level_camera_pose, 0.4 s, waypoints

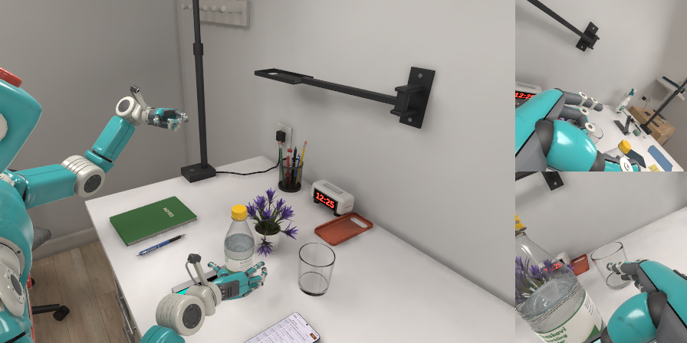R -29 466 517, 3 21 98, 100 0 -3, 63, tips 10 -21 73, 13 79 77, 3 83 74, -8 83 72, -19 79 59. L -192 250 748, 37 0 -93, -93 0 -37, 37, tips 10 1 82, 10 -63 83, 4 -29 49, -7 -26 44, -14 -26 39. Camera 1334, 1 45 89, 100 -2 0
R493617379503521598600500497063t500500500i500500500m500500500r500500500l500500500 L452562437537500407407500463037t500500500i500500500m500500500r500500500l500500500

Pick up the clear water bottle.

R493622393503521598600499497063t500502501i501501498m500497502r500498502l500500501
